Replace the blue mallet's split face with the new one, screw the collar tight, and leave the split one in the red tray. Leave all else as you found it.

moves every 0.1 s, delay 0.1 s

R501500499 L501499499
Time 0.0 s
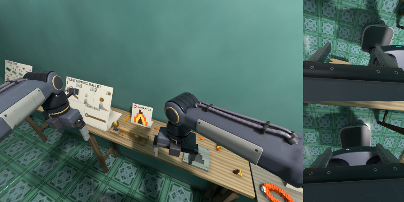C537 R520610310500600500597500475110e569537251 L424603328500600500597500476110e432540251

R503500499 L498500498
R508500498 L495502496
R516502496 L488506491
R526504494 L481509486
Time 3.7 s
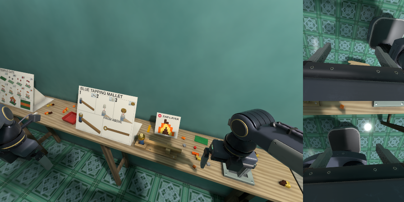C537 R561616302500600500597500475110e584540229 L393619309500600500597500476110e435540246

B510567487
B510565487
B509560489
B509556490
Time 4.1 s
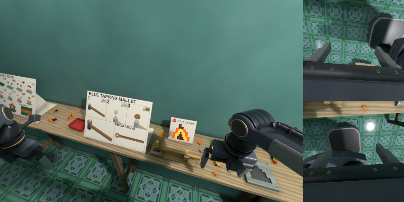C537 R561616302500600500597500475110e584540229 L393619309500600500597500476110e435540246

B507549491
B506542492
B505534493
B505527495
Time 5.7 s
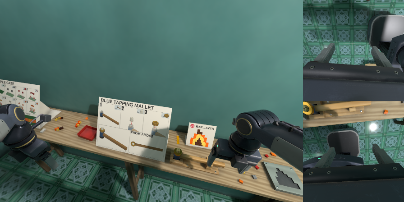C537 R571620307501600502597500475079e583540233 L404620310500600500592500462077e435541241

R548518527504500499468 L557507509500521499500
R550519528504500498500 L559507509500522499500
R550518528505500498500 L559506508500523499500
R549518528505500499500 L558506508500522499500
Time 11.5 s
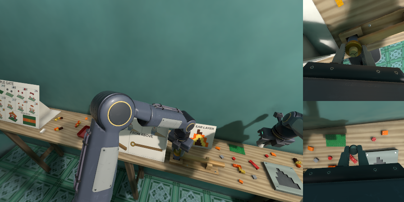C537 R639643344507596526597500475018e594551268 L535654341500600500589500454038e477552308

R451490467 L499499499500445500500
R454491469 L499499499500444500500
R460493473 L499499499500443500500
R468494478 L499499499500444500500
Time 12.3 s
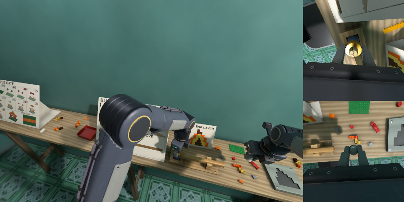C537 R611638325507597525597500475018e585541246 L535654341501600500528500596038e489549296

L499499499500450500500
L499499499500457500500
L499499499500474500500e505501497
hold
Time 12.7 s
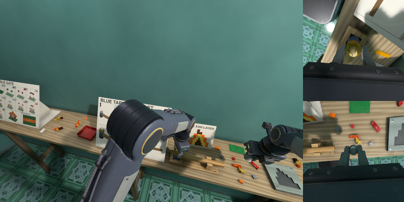C537 R611638325506597525597500475018e585541246 L535654341501600500470500596038e493550292

L498499499499499500500
hold
L498499499500500500512
R498499499
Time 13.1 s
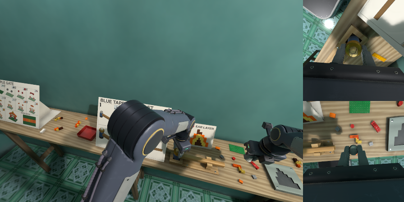C537 R611638325506597525597500475018e585541246 L535654341501600500467500595038e493549292

hold
hold
hold
hold
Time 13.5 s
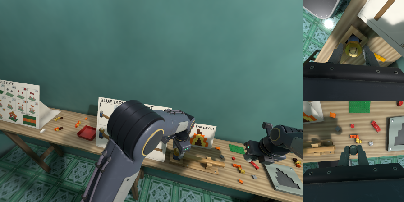C537 R611638325506597525597500475018e585541246 L534653341500600500467500595050e493549292

L500500499500503500500
L500500499500518500500
L499499500500535500500
L498499500500547500500
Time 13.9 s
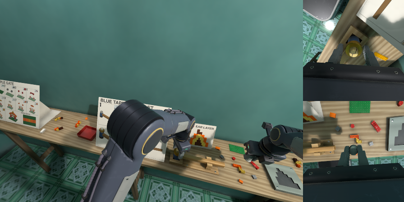C537 R611638325506597525597500475018e585541246 L535654341500600500493500600050e491550294

L499499500500553500500
L499499499500554499500
L499499500500556499500
L499499500500556500500
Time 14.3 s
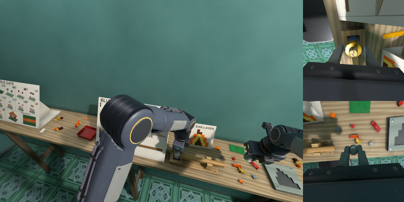C537 R611638325506597525597500475018e585541246 L534654341500600500560500580050e485550300

L499499499501556500500
L499499499500555499500
L499500499500556499500
L499500500500556500500
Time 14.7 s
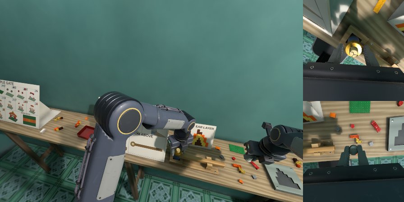C537 R611638325506597525597500475018e585541246 L535654341501600500600499500050e479551306

L499499499500557500500
L499499499500556500500
L499500499501556500500
L499500499501555499500
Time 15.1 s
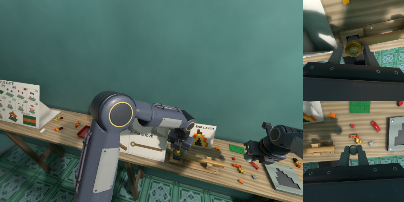C537 R611638325506597525597500475018e585541246 L535654341500600500567500426050e475554311

L499499499500556499500
L499499500500556500500
L499500500500555500500
L499500499500550500500
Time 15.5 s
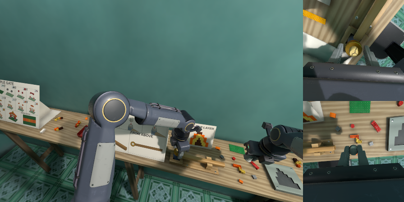C537 R611638325506597525597500475018e585541246 L535654341500600499490499401050e470557317

L499499499501542500500
L499499499501526500500
hold
L499500499500501500500
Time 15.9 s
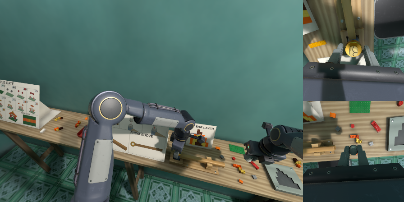C537 R611638325506597525597500475018e585541246 L534653341500600500451500413050e468559319

L500500499500500500460
L499499500500500500460
L499499500500500499460
hold
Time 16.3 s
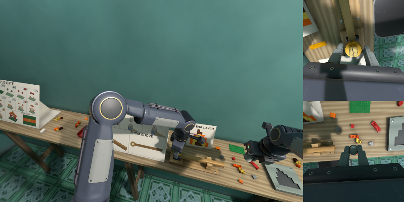C537 R611638325506597525597500475018e585541246 L534654341500600500451500413042e468559319

L499499499500500500460
L499499499500500500490
L499499499500497500490
L499499499500482500490
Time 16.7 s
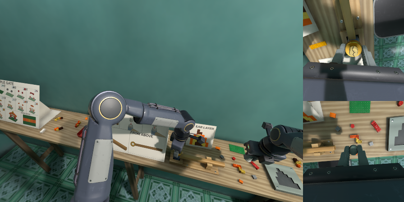C537 R611638325506597525597500475018e585541246 L534654341501600500452500412039e468559319

L499499499500465500500e505497496
L499499499499453500500
L499499499499447500500
L499499499500444500500
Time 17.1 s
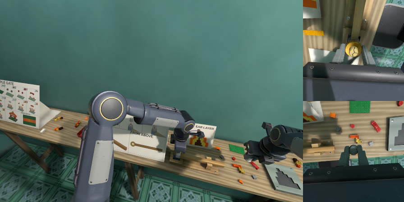C537 R611638325506597525597500475018e585541246 L535654341501600500504500400039e471556315

L499499499500444500500
L499499499499444500500
L499499499499443500500
L499499499499445500500
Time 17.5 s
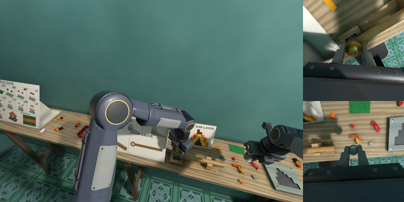C537 R611638325506597525597500475018e585541246 L534653341500600500583500444039e476553310

L499500500499444500500
L499499500500444500500
L499500500500445500500
L499500500500445500500
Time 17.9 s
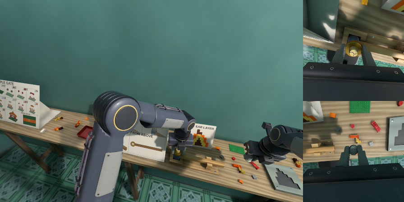C537 R611638325506597525597500475018e585541247 L535653341500600500599500513039e481551304

L499500500500443500500
L498500500500444500500
L498500500500445500500
L498500500500445500500
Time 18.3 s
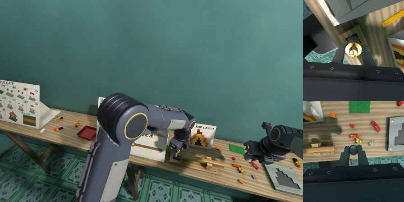C537 R611638325506597525597500475018e585541247 L535653341501600499556500583039e487550298

L498500499500445501500
L498500499500449501500
L498500499500457501511e510501491
L498500499500475500500
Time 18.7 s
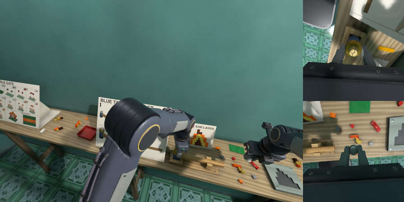C537 R611638325506597525597500475018e585541247 L535653341501600500482500598039e492549292

hold
hold
hold
hold
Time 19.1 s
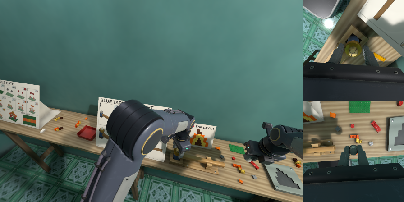C537 R611638325506597525597500475018e585541246 L534653341501600500467500595050e493549292

L499499499500503500500
L499499499500518500500
L499499499500535500500
L499499500500547500500
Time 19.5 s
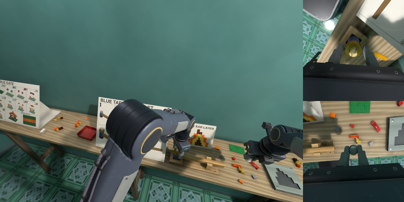C537 R611638325506597525597500475018e585541246 L534653341500600500486500599050e491549294

L499499500500552500500
L499499499500554500500
L499499499500555499500
L499499499500556499500
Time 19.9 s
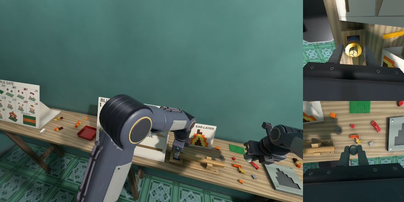C537 R611638325506597525597500475018e585541246 L535653341500600500559500580050e485550300

L499499500500556500500
L499500499500556500500
L499500499500555499500
L499499499500555499500
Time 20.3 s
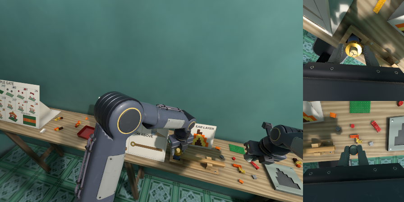C537 R611638325506597525597500475018e585541246 L534653341500600499600500509050e479551306

L499499500501555500500
L499500500501556500500
L499500499500556500500
L499500499500556500500
